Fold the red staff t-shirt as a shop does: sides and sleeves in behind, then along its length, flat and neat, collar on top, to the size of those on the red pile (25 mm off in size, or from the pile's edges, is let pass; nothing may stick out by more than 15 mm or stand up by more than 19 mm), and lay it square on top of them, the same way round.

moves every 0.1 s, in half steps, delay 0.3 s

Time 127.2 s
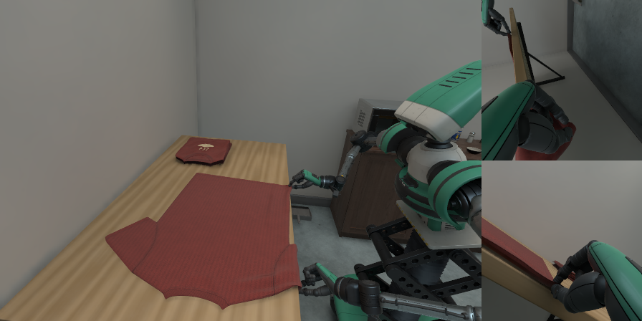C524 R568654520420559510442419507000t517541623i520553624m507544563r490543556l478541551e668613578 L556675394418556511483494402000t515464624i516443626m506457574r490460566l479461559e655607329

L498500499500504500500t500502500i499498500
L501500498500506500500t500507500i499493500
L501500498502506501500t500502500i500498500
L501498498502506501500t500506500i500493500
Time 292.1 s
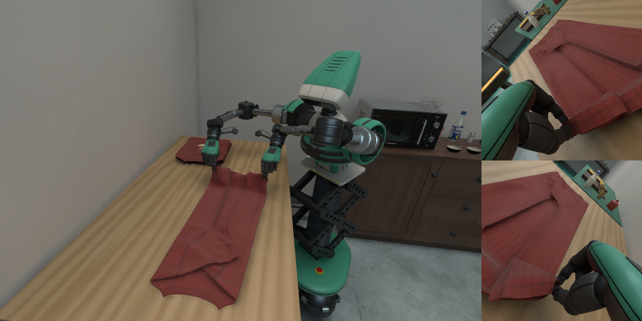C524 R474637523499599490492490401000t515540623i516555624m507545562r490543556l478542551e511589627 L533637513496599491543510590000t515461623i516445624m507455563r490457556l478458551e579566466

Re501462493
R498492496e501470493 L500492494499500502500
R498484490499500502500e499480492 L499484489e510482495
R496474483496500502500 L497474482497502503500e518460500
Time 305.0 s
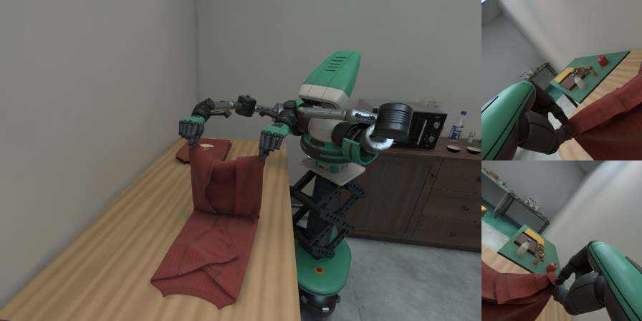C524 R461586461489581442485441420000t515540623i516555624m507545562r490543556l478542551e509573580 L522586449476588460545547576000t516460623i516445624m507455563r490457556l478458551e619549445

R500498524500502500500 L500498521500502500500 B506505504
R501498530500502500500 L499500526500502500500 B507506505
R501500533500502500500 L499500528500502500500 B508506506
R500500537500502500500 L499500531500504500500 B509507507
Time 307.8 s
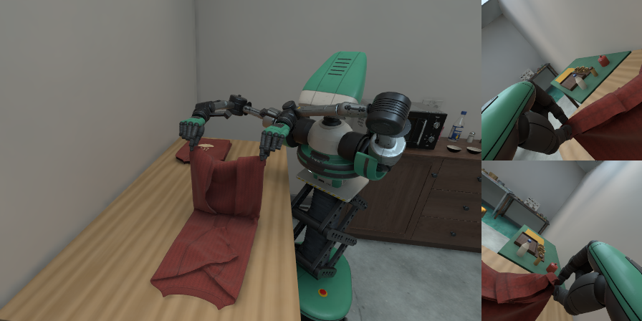C524 R461586460489581442485441421000t515540623i516555624m507545562r490543556l478542551e498574586 L522586449476588460545547576000t516460623i516445624m507455563r490457556l478458551e603539426

R502498523 L501500520e495492514 B506504504
R501500520 L500500516 B505504503
R501498514 L499498513 B504503503
R501500508500502500500 L501498508500502500500
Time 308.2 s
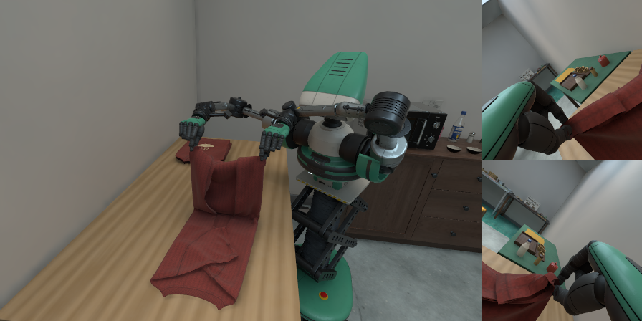C524 R461586460489581442485441420000t515540623i516555624m507545562r490543556l478542551e498577585 L522586449476588460545547576000t516460623i516445624m507455563r490457556l478458551e601539425

hold
R500498506
hold
hold
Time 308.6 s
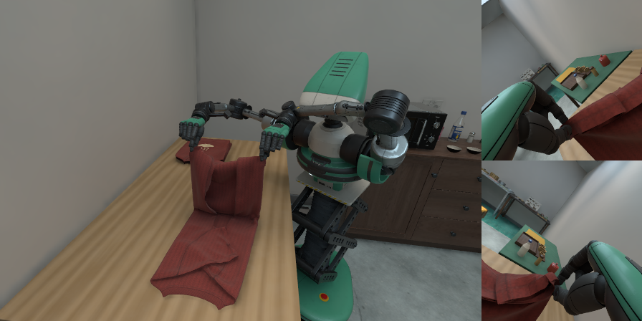C524 R461586460489581442485441420000t515540623i516555624m507545562r490543556l478542551e498578584 L522586448476588460545547576000t516460623i516445624m507455563r490457556l478458551e600538424

hold
hold
hold
hold
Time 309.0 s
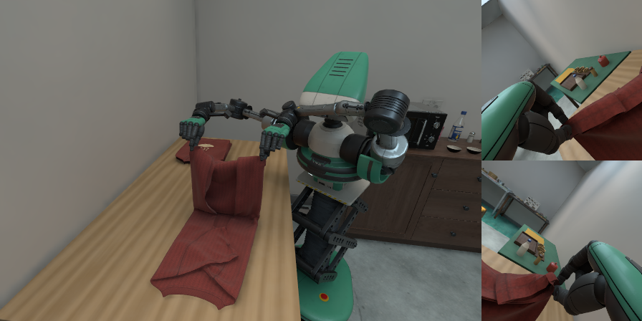C524 R461586461489581442485441420000t515540623i516555624m507545562r490543556l478542551e498579584 L522586449476588460545547576000t516460623i516445624m507455563r490457556l478458551e600538424

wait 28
B501501500
B506505500
B515511500
B524517500
B529521500
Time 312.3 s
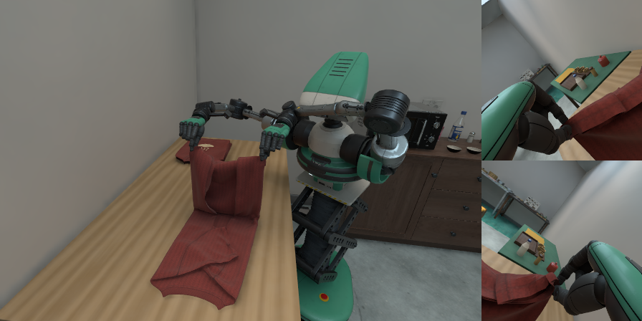C524 R461586460489581442485441420000t515540623i516555624m507545562r490543556l478542551e498579584 L522586449476588460545547576000t516460623i516445624m507455563r490457556l478458551e600538424

B528521500
B523517500
B514510500
hold
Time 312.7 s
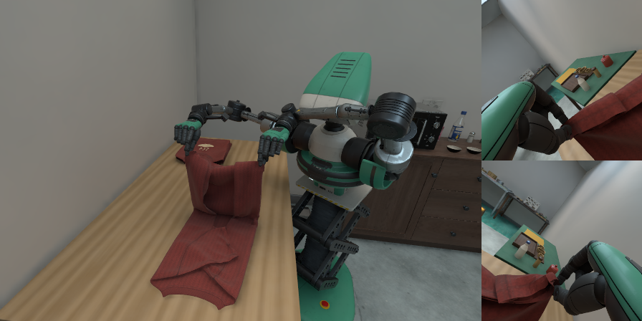C524 R458586448489581443485442420000t515540623i516555624m507545562r490543556l478542551e496579574 L519586436476588460545547576000t516460623i516445624m507455563r490457556l478458551e598538414

hold
hold
hold
hold
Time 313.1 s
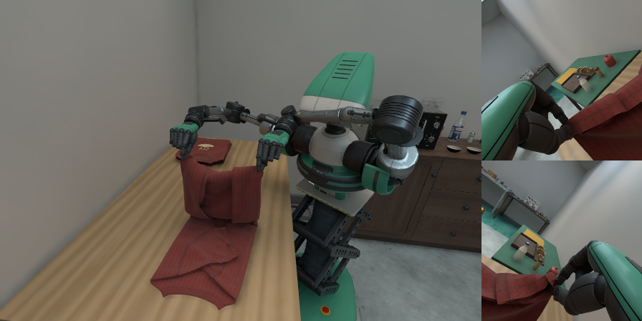C524 R457586442489581443485442420000t515540623i516555624m507545562r490543556l478542551e495579566 L518586430476588460545547576000t516460623i516445624m507455563r490457556l478458551e597538406

hold
hold
hold
hold
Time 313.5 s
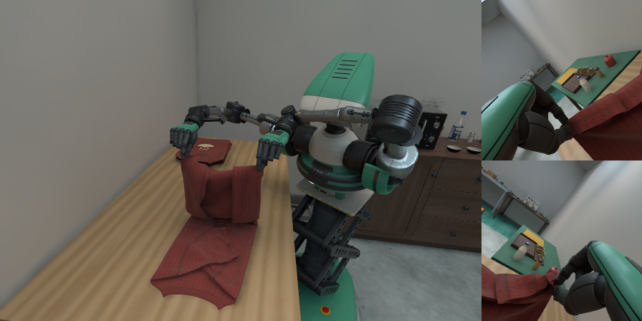C524 R457586442489581443485442420000t515540623i516555624m507545562r490543556l478542551e495579566 L518586430476588460545547576000t516460623i516445624m507455563r490457556l478458551e597538406

hold
hold
hold
hold
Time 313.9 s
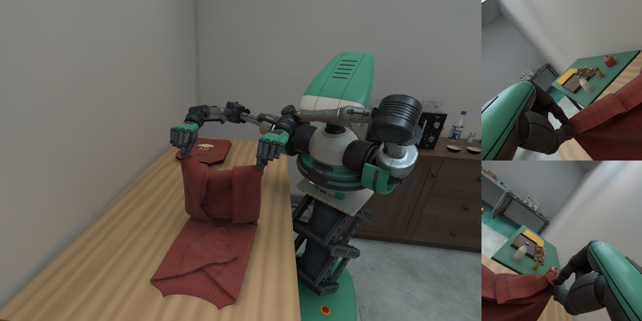C524 R457586442489581442485441420000t515540623i516555624m507545562r490543556l478542551e495579566 L518586431476588460545547576000t516460623i516445624m507455563r490457556l478458551e597538406

hold
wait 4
R500506494503500500500 L500506494501500498500
R498514487504500498500 L498514487
R496520480507500498500 L496520480504498498500
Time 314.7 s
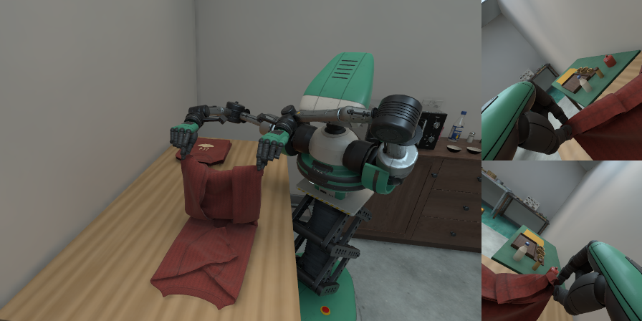C524 R457586442489581442485441420000t515540623i516555624m507545562r490543556l478542551e495579566 L518586431476588460545547576000t516460623i516445624m507455563r490457556l478458551e597538406

R494520476507500498500 L496520478504498498500
R494520476507500501500 L494522476505498497500
R494524476507500501500 L494524476505498497500
R495526475508500499500 L495526475505498497500
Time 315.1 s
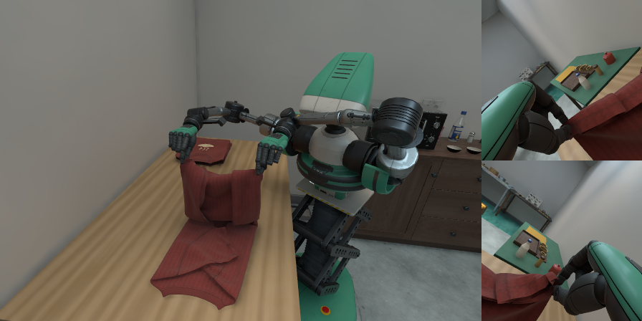C524 R457589440490583445484444418000t515540623i516555624m507545562r490543556l478542551e494578564 L518589428477589462545545577000t516460623i516445624m507455563r490457556l478458551e597539405

R495528472508500497500 L494528473505498497500
R494528471510500498500 L495530472505498497500
R494530471508500499500 L494532471505498497500
R494532471508500499500 L494532471505498497500e506512484
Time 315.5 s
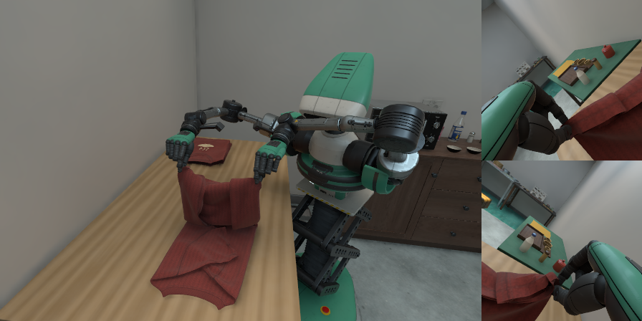C524 R456594435491586450484449415000t515540623i516555624m507545562r490543556l478542551e491575559 L517594423480591465545541579000t516460623i516445624m507455563r490457556l478458551e597542401

R492534469510500498500 L492532469507498498500
R494534468511500499500e490486460 L494534468507498498500
R492534467511500499500e493482459 L494536468507498495500
R492534467511502499500e491488455 L494536468507498495500
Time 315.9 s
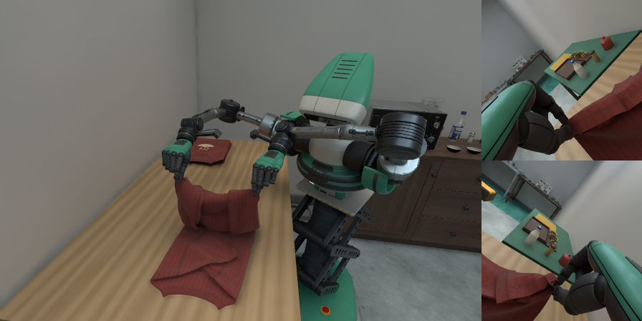C524 R454602429492589456484455412000t515540623i516555624m507545562r490543556l478542551e489574552 L515601417483593468545536581000t515461623i516445624m507455563r490457556l478458551e597546398

R492536467513502498500e491494452 L494538468508498497500
R492538467513500498500e491498450 L492538467508498497500
R493538465513500498500e494496449 L492538467508498497500
R493538465513500498500 L493538465510498495500
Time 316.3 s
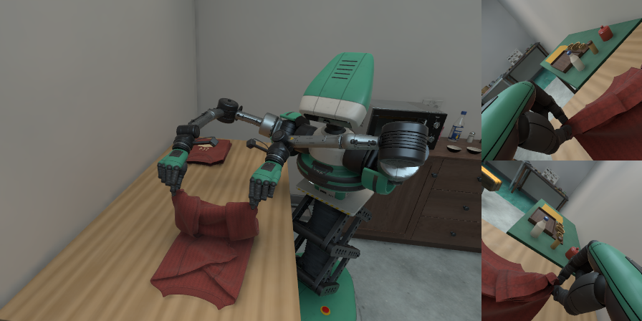C524 R453609422493593463483463409000t515540623i516555624m507545562r490543556l478542551e487571543 L514609411486595473545531584000t515461623i516445624m507455563r490457556l478458551e598550394

R493536465513502498500 L495538466510498495500
R494538468514502499500 L494538468510496495500
R494536468515502498500 L492538467510496495500
R492536467515500498500 L491538468512498495500
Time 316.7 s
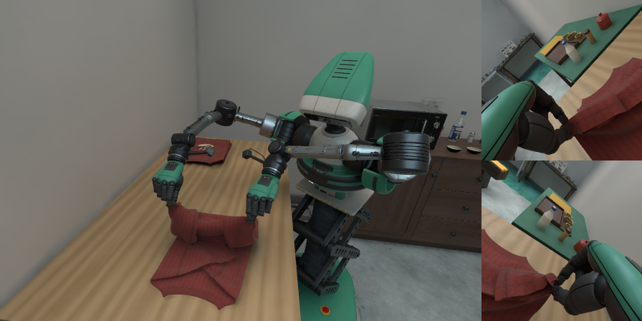C524 R452617415495596472483472406000t515540623i516555624m507545562r490543556l478542551e485571532 L513617404489597479545524586000t515461623i516445624m507455563r490457556l478458551e598554390

R493536465515500498500 L494538468512498495500
R495536466515502498500 L495536469512498495500
R494534468515502498500 L494536471512498495500e499520492
R492534472514502499500 L492536472512498495500e498518493
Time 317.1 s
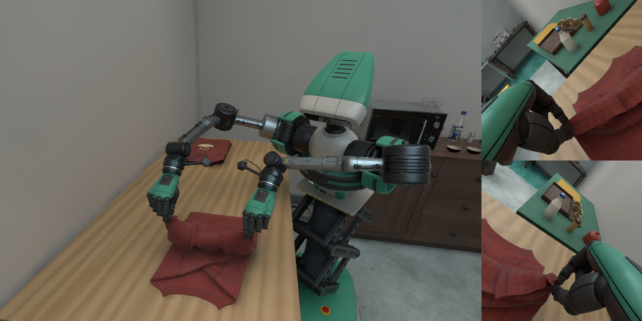C524 R450626409497598483481483403000t515540623i516555624m507545562r490543556l478542551e485572520 L511626397493599486544515589000t515461623i516445624m507455563r490457556l478458551e599559387

R494534473514502499500 L494534473510498495500e497518492
R495532475511502499500 L494532476510498495500
R497534476511502499500 L497534479510498495500
R494530479510502498500 L496532480510498498500
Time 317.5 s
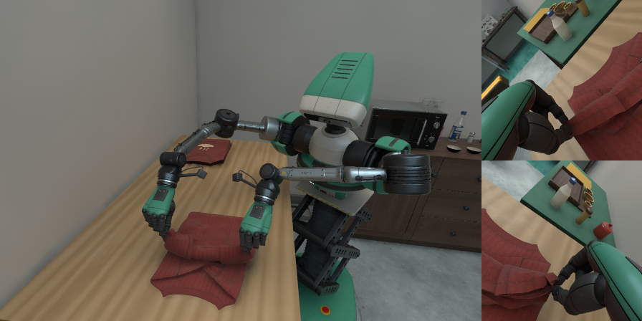C524 R449633403499600494480494402000t515540623i516555624m507545562r490543556l478542551e487575507 L510633391498600495542506590000t515460623i516445624m507455563r490457556l478458551e599564385

R496528480510502498500 L497530482510498498500
R496528483508500499500 L498528485508498497500
R498528485508500499500 L498526485508498497500
R496524486506502500500 L496524489507500498500
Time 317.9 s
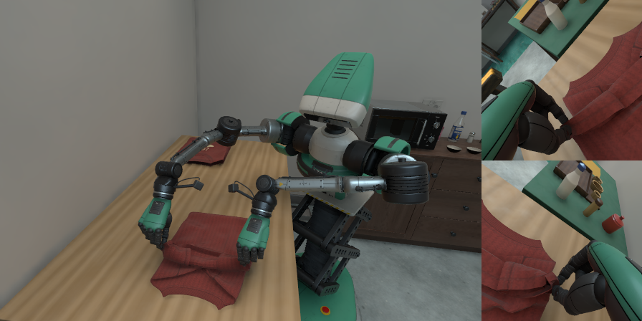C524 R448640398501600502479502402000t515540623i516555624m507545562r490543556l478542551e490580496 L509640387501600501541499591000t515460623i516445624m507455563r490457556l478458551e598569384

R498520487506502500500 L496520489504500498500
R500512494 L500512494
L501506498501500498500e497494503
Le499496502
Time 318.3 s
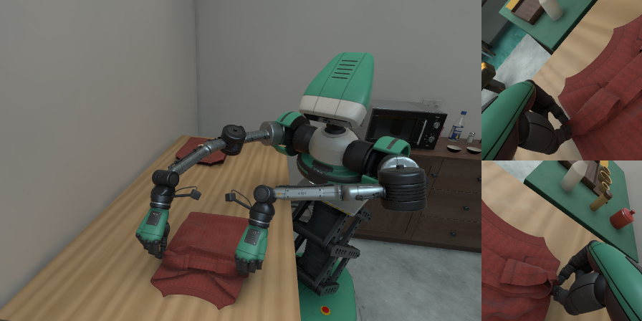C524 R448646396502600507478507403000t515540623i516555624m507545562r490543556l478542551e495586487 L509646384503600507541493591000t515461623i516445624m507455563r490457556l478458551e598572383

R500498500
hold
L500498500
hold
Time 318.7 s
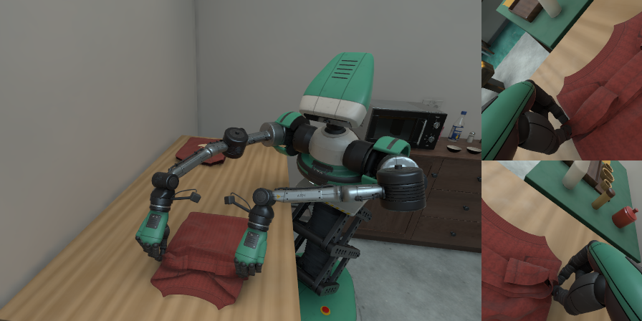C524 R448647395502600508478508403000t515540623i516555624m507545562r490543556l478542551e497587484 L509647384504600508540491591000t515461623i516445624m507455563r490457556l478458551e597573383

hold
L497500500
R497500500497500500500 L496500499
R496500499496500502500 L496502499
R496502499494500500500 L493502499
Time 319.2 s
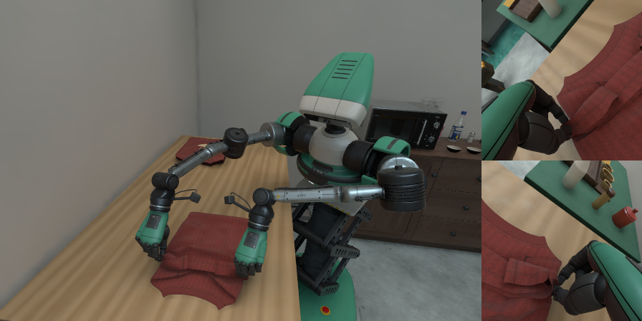C524 R448647395502600508478508403000t515540623i516555624m507545562r490543556l478542551e497587483 L509647384504600508540491591000t515461623i516445624m507455563r490457556l478458551e598573383

R494502498493500502500 L493502499
L493500499
R496500499496500502500 L496500499
R497500497494500500500 L496500499
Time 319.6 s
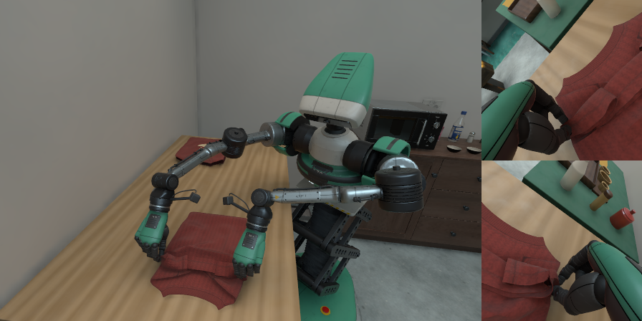C524 R447647395501600505478505403000t515540623i516555624m507545562r490543556l478542551e497588485 L507647383504600508540491591000t515461623i516445624m507455563r490457556l478458551e597573383

R497500497494500500500 L497500497499498502500
R498498496494500500500t501508498i501492498 L498498496496498502500t501490497
R498496496496500502500t501506498i501494498 L500498494495500503500t501494498i501507498m500500502r500501502l500501501
R500498497496500502500t501505498i501495498 L500498494495500503500t500502500i500499500m500501504r500502505l501501503
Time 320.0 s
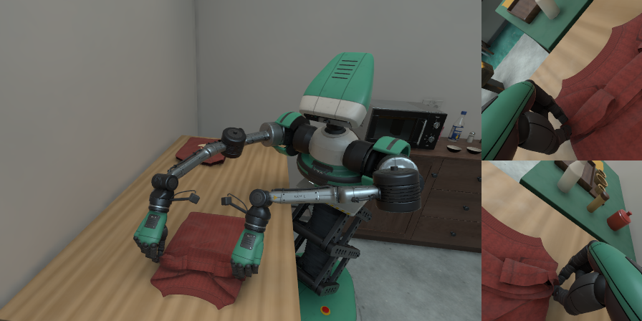C524 R446648394501600502478502402000t515540623i516555624m507545562r490543556l478542551e496588486 L506648383504600508540491591000t515461623i516445624m507455563r490457556l478458551e596574384

R501498496496500502500t500502499i500498499m500500502r500499502l500499501 L500498494495500503500t500507501i499494501m500501509r500504507l501502507
R500498494494500500500t500497501i500503501m500499507r500498506l500499503 L498498496495500503500t500507501i499494501m500501506r500502508l500501505
R498498496494500500500t500491502i499509502m500500507r500497507l501498507e499494502 L500498497495500503500t500509501i499492501r500501505l500501503
R497498497494500500500i499508502m499499509r500499507 L500496497493500502500t500505501i499496501m500500502r500499503l500500502
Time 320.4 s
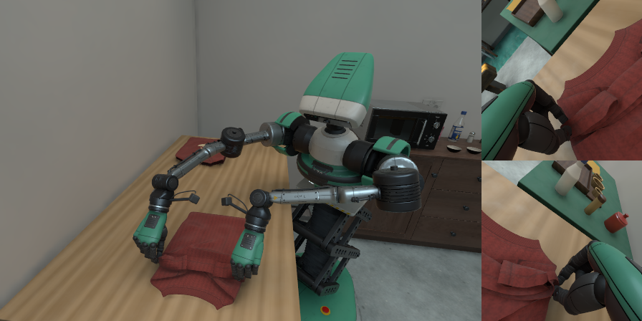C524 R446648393500600499478499402000t516539623i516555624m507545563r490543556l478542551e495588487 L506647382502600504540495592000t515462623i516444624m507456565r490458559l479460553e596574384

R500490500492500503500t500491501i499508501 L500492500492498503500t500505500i499496500r500500502
R503488505492500503500t499497500i499501500r500501503l500500502 L499488504488496505500t500502500m500500502r500500501l500500502
R503484508490500502500t500495500i500504500m500500502r500500502l500500502 L499484507486496507500t500503500i500497500m499500502
R505484507490500502500t500499500i500501500 L499482507486496507500i500498500m499500502l500500501
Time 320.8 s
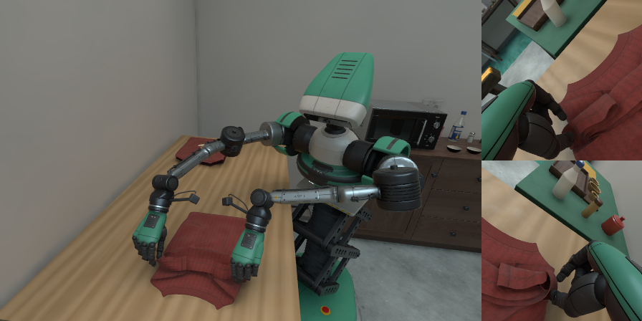C524 R445647392499600495478495403006t515532625i516563626m506544571r490540564l479539557e495587488 L506647381500600500540500592009t515471624i515436626m507456571r490460565l479461558e596573384

R505484507489500504500t500495500i500505500 L499482507486496507500t500504500i500496500e491482511
R505482507489500504500t500499500i500501500 L499482507485496505500t500502500i500498500m500500501
R503484508489500501500t500495500i500505500 L498484509486496504500t500504500i500496500
R503484508489498501500 L496484507488498505500i500497500
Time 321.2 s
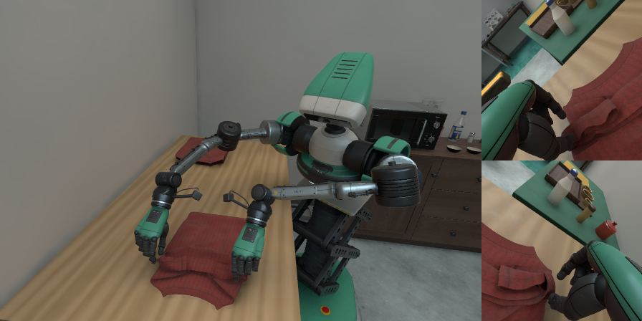C524 R446644393497599488478487403012t515528625i516566626m506543574r490540566l479539560e491585494 L505644382495599491537510592013t515473624i515433626m506456574r490460566l478461559e595571385

R503490505i499504500 L499490504492498503500
R502494501497500500500
R501498498
hold
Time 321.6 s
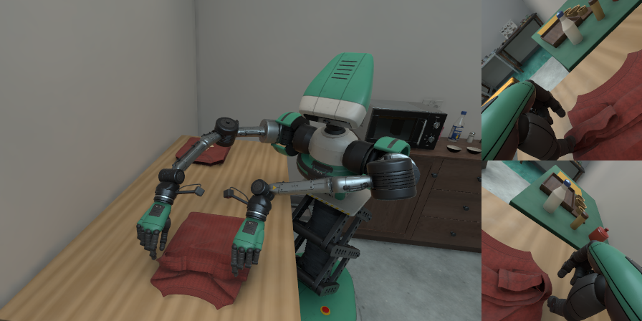C524 R446641394495598480479480404019t515523625i516570626m506543575r490540566l479539560e488583501 L504641383492598481535520592019t515477624i515430626m506456574r490460566l478461559e593569387

Rt500499500i500501500 Lt501501500i500499500
R500500503 L502498507
R503500505497502500500 L504500511497502500500t500502500i499498500
R503500508496504502500t500497500i500502500 L505500512494502500500t500503500i500498500
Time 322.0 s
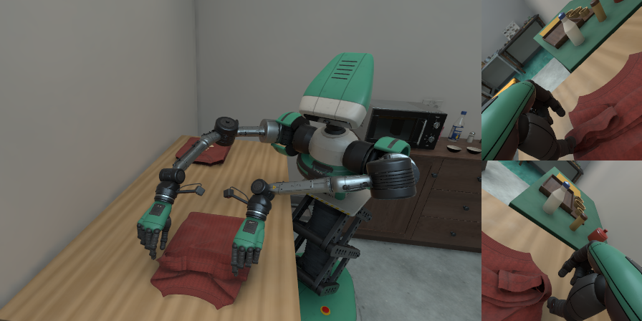C524 R447640394495598480479479405020t515523625i515571626m506543575r490540566l479539560e488582502 L505640383492598481534521592020t515477624i515429626m506456574r490460566l478461559e592568387

R502500510493504502500t500498500 L505500512493502502500i500498500
R502500507493504502500t500496500i500504500 L505498515493500502500t500503500i500497500
R502500507493506502500t500499500i500501500 L504500514493500502500
R502500507493506502500t500495500i500504500 L502500513493502502500t500504500i500496500
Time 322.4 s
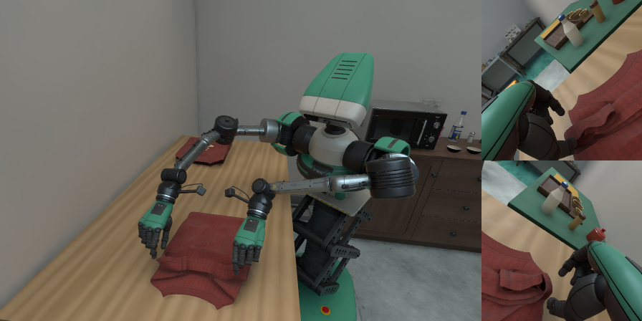C524 R447641395494597478477477405022t515521625i515573626m506543575r490540566l479539560e487582504 L505640385492597478535523591023t515480624i515427626m506456574r490460566l478461559e592568387

R500502506493506502500t500499500i500501500 L504502511493502502500t500502500i500498500
R500502503492506503500t501494500i500506500 L503502508493502502500t500505500i500495500
R502504501493506502500t501499500i500501500 L502502504493502502500t500502500i500498500
R500506503493506502500t500494500i500506500 L502506501495502503500t500506500i500494500
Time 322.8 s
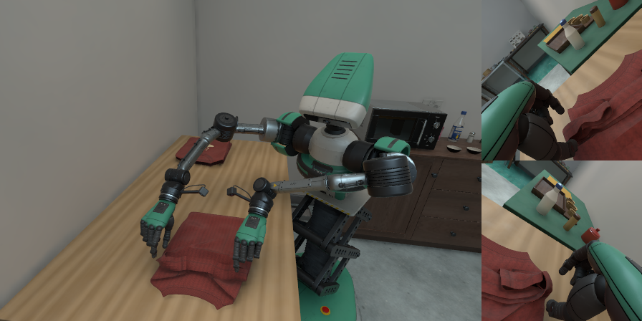C524 R447641396492596473474472408027t515518625i515576626m506543575r490540566l479539560e486580507 L506641387490596474535528589028t515483624i515423626m506456574r490460566l478461559e591568388

R499506502495506503500t500499500i500501500 L502508501495502503500t500502500i500498500
R500508500495506503500t500493500i500507500 L502512501495502503500t500506500i500494500
R498508499495506503500t500498500i500502500e509478487 L500512500493502502500t500502500i500498500
R498510499496506502500t500494500i500506500 L500512500t500505500i500495500
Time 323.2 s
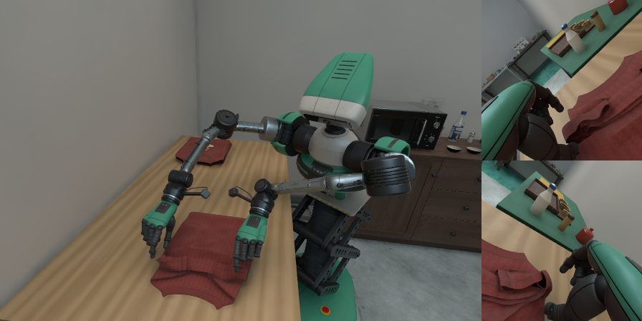C524 R447642396490594468471467410033t515514625i515580626m506543575r490540566l479539560e486577509 L506642388488595470536532588035t515487624i515419626m506456574r490460566l478461559e590568389

R498506499496504502500 L500510500496500502500
R497502495 L501508496t500503500
R496500489500502500500 L499502489
R498500485 L496498483
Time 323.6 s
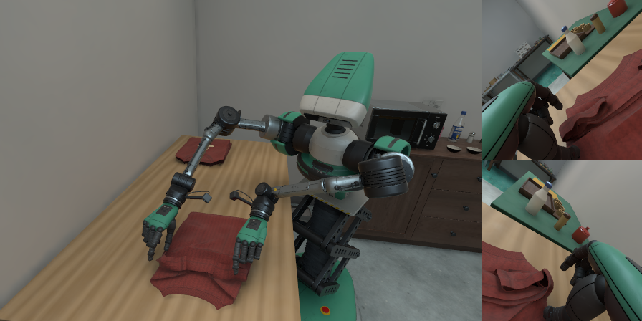C524 R447644396487593465468463413041t515509625i515585626m506543575r490540566l479539560e488573506 L506644388487593467536536586041t515491624i515414626m506456574r490460566l478461559e589569390

R500500482 L496498480
R499500480 L497500479
R497500479 L497500476
R497500476 L495500475
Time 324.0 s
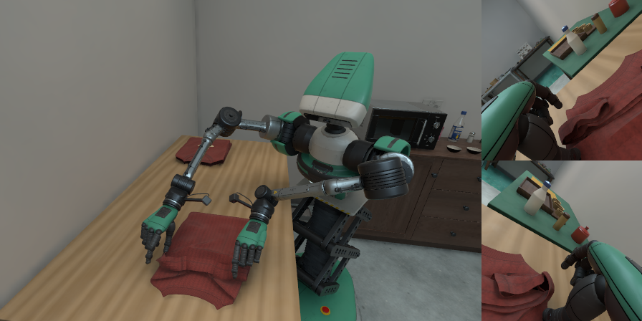C524 R446644394487593465467463413044t515507625i515587626m506543575r490540566l479539560e489573503 L505645386486593466536537586044t515493624i515413626m506456574r490460566l478461559e589570389

R495500475 L494500473e504496498
R497500476500498500500 L493500475
R497500476 L493498475
R498500475 L494500473
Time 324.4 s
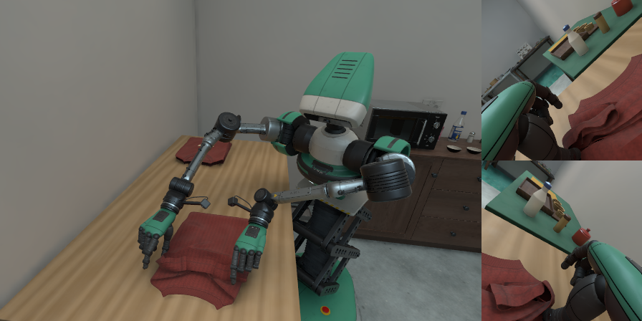C524 R446644389487593465467463413044t515507625i515587626m506543575r490540566l479539560e489578501 L505645381486593466536537586044t515494624i515413626m506456574r490460566l478461559e590570388

R500502473 L494502473
R498500475 L493502475
R498502477 L494500476
R500500479 L493500478
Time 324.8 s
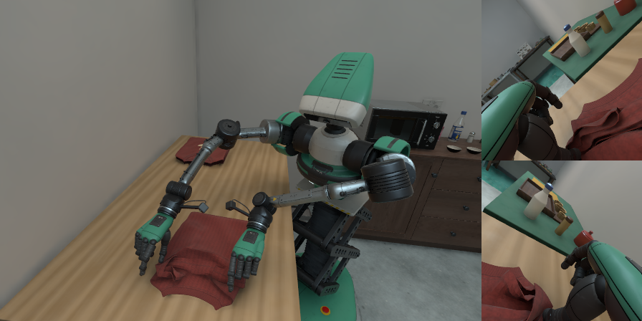C524 R445645384487593465467463413044t515507625i515587626m506543575r490540566l479539560e489584497 L503645375486593466536537586044t515494624i515413626m506456574r490460566l478461559e591570388

R501502480 L493500481
R502500483 L493500483
R501500487 L495500488
R499500492 L498500493
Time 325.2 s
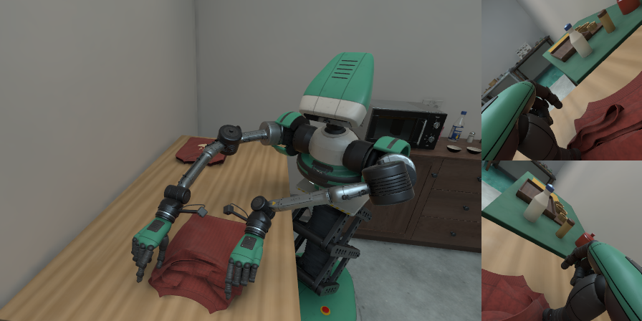C524 R445645379487593466467463413044t515507625i515587626m506543575r490540566l479539560e492588493 L502645370487593466536537586044t515494624i515413626m506456574r490460566l478461559e591571387

R500500497 L500500497
hold
hold
hold
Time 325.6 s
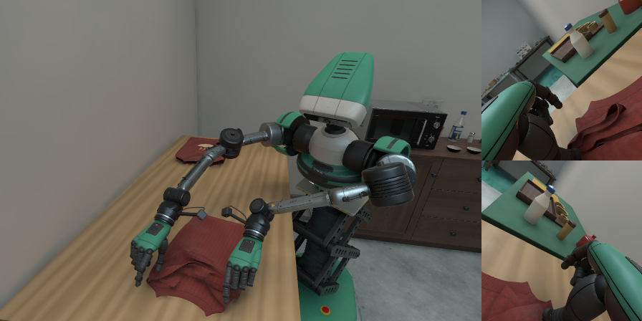C524 R445646377487593466467463413044t515507625i515587626m506543575r490540566l479539560e494590489 L501646368486593466536537586044t515494624i515413626m506456574r490460566l478461559e591572387

hold
L503496503503500500500t500498500
L503494505507498498500t500494500i500505500m500500499r500500499l501500499
L503490508510498498500t500498500i500501500m501500500r499500500l501500500
L505490510513498498500t500498500i500502500m501500500e506488500
L505490510514498496500t500493500i500507500m500500499r500500499l500500499
